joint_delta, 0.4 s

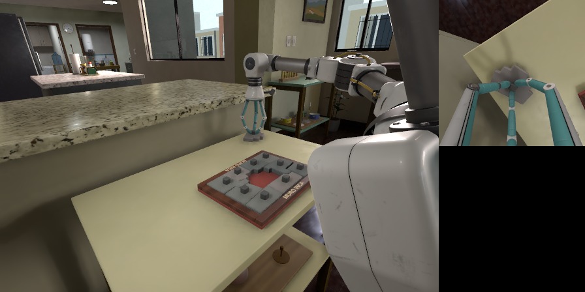R joints 126 49 -100 58 -83 95 62, 753 -395 770, 0 0 -100, -58 81 0, 13, tips 0 -10 199, 12 7 199, -12 7 199. Torso joints 93. Base. Camera 82 280 1104, 75 -53 -39, -59 -80 -4

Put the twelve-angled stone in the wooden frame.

R514498503498500516500487t500508497i489494495m512493495 B500500500
